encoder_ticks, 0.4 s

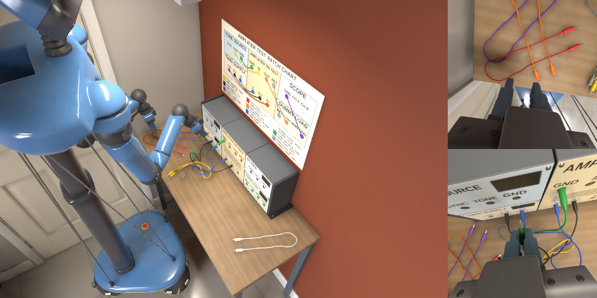R joints -37 10 103 -18 -89 34, 511 29 195, 49 -1 -87, 0 -100 1, 11. L joints 12 -22 132 2 -102 -12, 316 259 151, 14 0 -99, -1 -100 0, 30. Torso joints 827. Base. Camera 19 -981 1318, 35 57 -74, 85 -52 0
1621,2158,3224,1847,1031,2434,11,2182,1795,3547,2068,890,1913,30,827,0,0,2048

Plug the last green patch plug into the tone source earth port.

1636,2172,3181,1853,1067,2431,0,2183,1795,3546,2068,890,1912,30,827,0,0,2048
